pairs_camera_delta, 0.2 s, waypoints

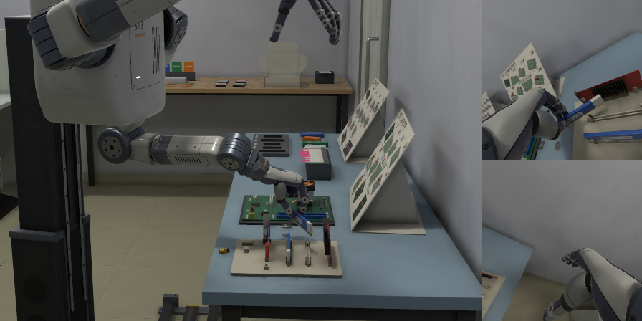R 122 -237 1437, 0 97 23, 96 6 -28, 96, tips 15 -12 123, 21 106 124, 4 106 125, -13 107 122, -28 104 102. L 135 129 1842, 25 92 29, -92 32 -23, 2, tips 15 -39 124, 23 -56 125, 6 -56 125, -10 -42 56, -22 -41 51. Base. Camera 1431, 0 -97 -23

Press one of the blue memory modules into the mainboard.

R: position x=+0 y=+0 z=+0 | L: position x=-9 y=-8 z=+29 rotation rx=+0.2 ry=-10.2 rz=-2.4 grip=-2 thumb thumb_x=+1 thumb_y=-16 thumb_z=-5 index index_x=-1 index_y=+7 index_z=-2 middle middle_x=-1 middle_y=+7 middle_z=-4 ring ring_x=+0 ring_y=+0 ring_z=+1 little little_x=+0 little_y=+0 little_z=+0 | base forward=+0 left=+0 turn_left=+0.0
